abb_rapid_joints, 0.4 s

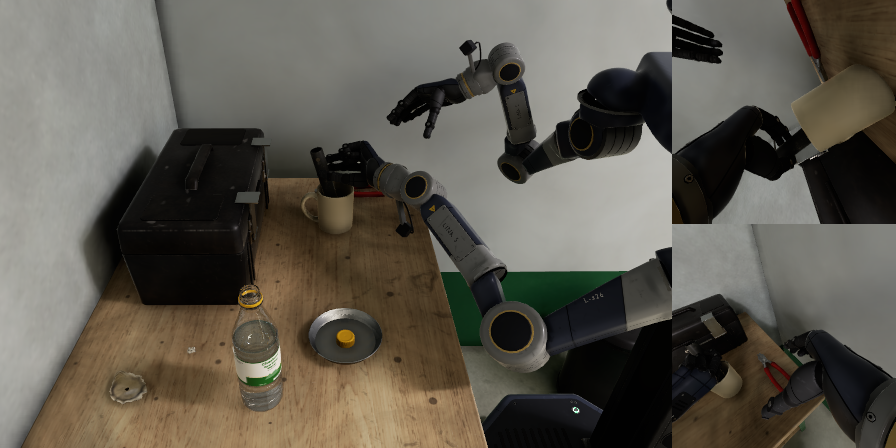R joints 74 55 -33 125 -128 102 -105, 440 -363 184, 56 43 -71, 60 -80 0, 96, tips 15 -10 124, 21 103 125, 4 103 125, -12 104 121, -28 103 103. L joints -8 62 -60 70 8 -25 -44, 627 -231 144, 98 -20 -8, 20 98 0, 20, tips 15 -28 124, 23 -63 125, 6 -63 125, -10 -43 56, -22 -42 50. Torso joints 478. Camera 617 720 663, -1 -82 -57, -100 1 0
T_ROB_R: MoveAbsJ [74.4,55.1,-32.9,125.2,-128.4,101.5,-105.4], vmax, fine, tool0;
T_ROB_R: g_MoveTo 96.0;
T_ROB_R: Set_thumb [15.1,-9.9,123.8];
T_ROB_R: Set_index [20.9,102.6,125.3];
T_ROB_R: Set_middle [4.0,103.3,125.4];
T_ROB_R: Set_ring [-12.2,103.9,121.2];
T_ROB_R: Set_little [-27.8,103.1,102.9];
T_ROB_L: MoveAbsJ [-8.1,62.5,-60.3,69.7,8.4,-24.8,-44.3], vmax, fine, tool0;
T_ROB_L: g_MoveTo 20.0;
T_ROB_L: Set_thumb [15.1,-28.3,123.9];
T_ROB_L: Set_index [23.2,-63.4,125.4];
T_ROB_L: Set_middle [5.9,-63.2,125.3];
T_ROB_L: Set_ring [-10.2,-43.1,55.8];
T_ROB_L: Set_little [-22.0,-42.0,50.4];
Set_torso [477.7];

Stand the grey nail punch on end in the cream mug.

T_ROB_R: Set_thumb [15.2,-9.9,123.9];
T_ROB_R: Set_index [20.8,102.7,125.4];
T_ROB_R: Set_middle [4.1,103.4,125.4];
T_ROB_R: Set_ring [-12.2,104.1,121.2];
T_ROB_R: Set_little [-27.8,103.0,103.0];
T_ROB_L: MoveAbsJ [-8.4,61.2,-60.0,69.1,7.1,-23.8,-44.2], vmax, fine, tool0;
T_ROB_L: g_MoveTo 5.5;
T_ROB_L: Set_thumb [17.4,-58.0,112.0];
T_ROB_L: Set_index [21.5,-48.4,120.1];
T_ROB_L: Set_middle [5.3,-48.3,118.8];
T_ROB_L: Set_ring [-10.6,-42.6,55.6];
T_ROB_L: Set_little [-21.4,-41.1,50.9];
